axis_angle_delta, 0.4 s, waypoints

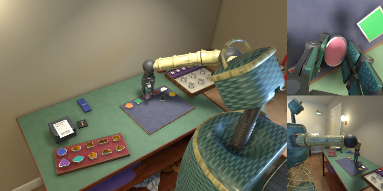R 829 -369 37, 0 1 -100, 82 57 0, 36. Camera -117 576 1156, 55 -53 -65, -67 -75 4

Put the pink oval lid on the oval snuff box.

position: -1.1 7.5 4.3; rotation: -0.05 0.01 -1.00 5.9; gripper: 2.8
